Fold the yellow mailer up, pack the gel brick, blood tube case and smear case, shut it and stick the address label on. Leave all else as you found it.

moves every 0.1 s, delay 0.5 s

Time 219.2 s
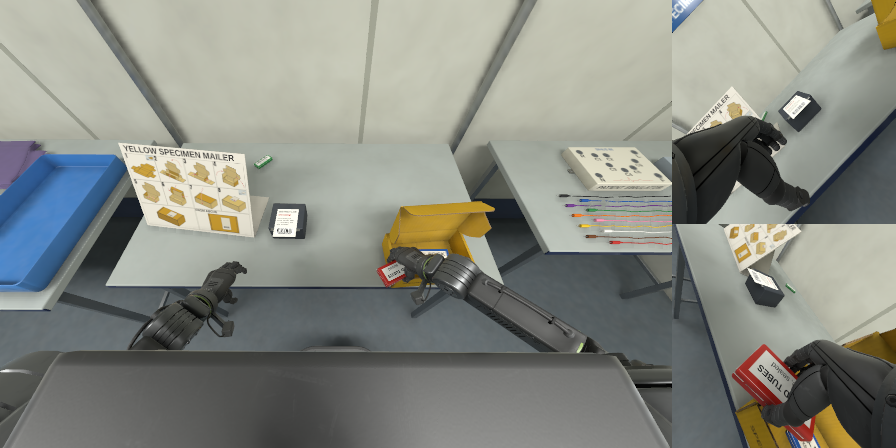C558 R548654308499600501452498588052t514510604i518576607m503573605r489573602l477574592e612597235 L436649296503598521486521403062t513498604i518424605m503423605r490423602l477421590e397593200 E500557

R530500501e506487497
hold
hold
hold
hold
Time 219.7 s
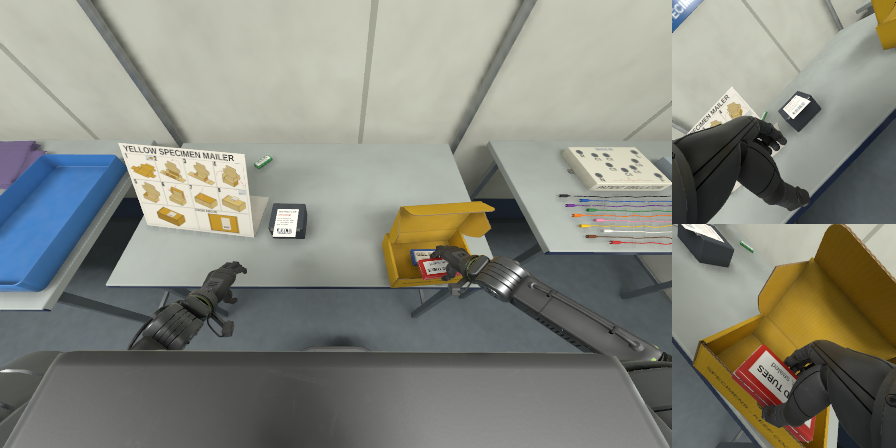C558 R577654310499600500484500599052t513510605i518576607m503573605r489573602l477574592e621584228 L436649296503598521486521403062t513498604i518424605m503423605r490423602l477421590e397593200 E500557

hold
Rt499517498i500501500r500497500
R498500499
Ri500497500
hold
R499500500
hold
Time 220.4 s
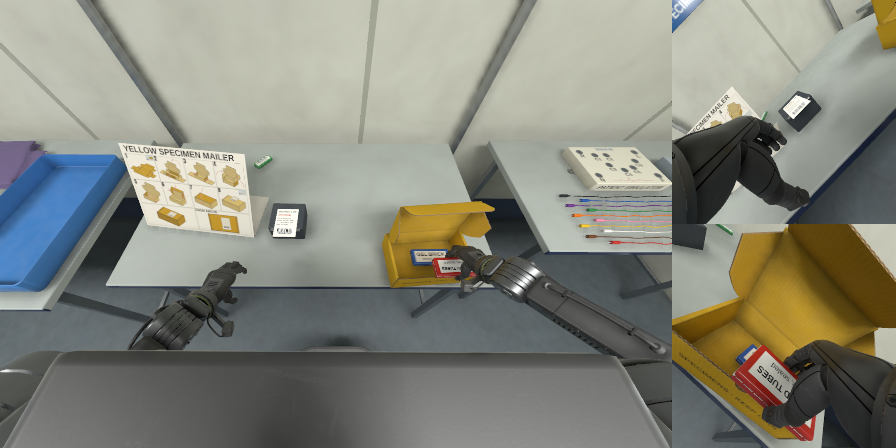C558 R585654310500600500492500600052t512510605i518576607m504573605r489573602l477574592e622580228 L436649296503598521486521403062t513498604i518424605m503423605r490423602l477421590e397593200 E500557

hold
hold
R499503518
R497508536
R496513550t500517497i500499500r499497500
R495518551
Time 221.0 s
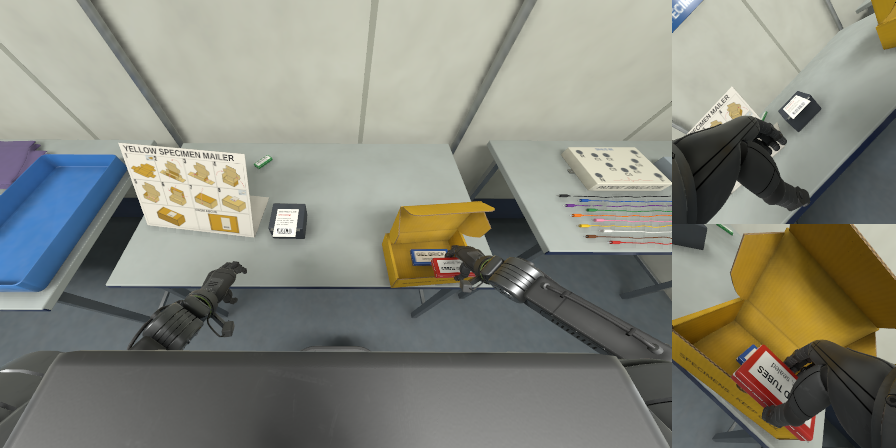C558 R585654310500600500492500600051t513510605i518575607m504573605r489573602l477574592e622581228 L436649296503598521486521403062t513498604i518424605m503423605r490423602l477421590e397593200 E500557

R495523543
R496528532
R497534519
R499537509
R499533502
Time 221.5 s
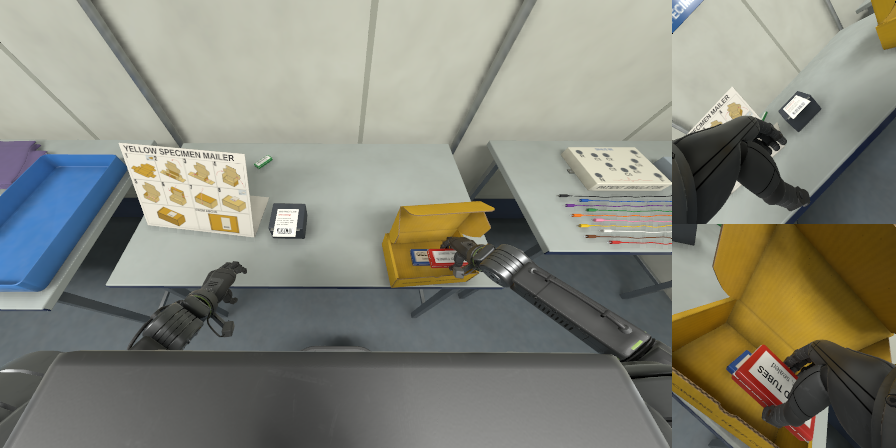C558 R584657321500600500492500600051t513510605i518575607m504573605r489573602l477574592e619587233 L436649296503598521486521403062t513498604i518424605m503423605r490423602l477421590e397593200 E500557

R500525500
R500517499
R500511499
R500506499
Rt499512499m501491499
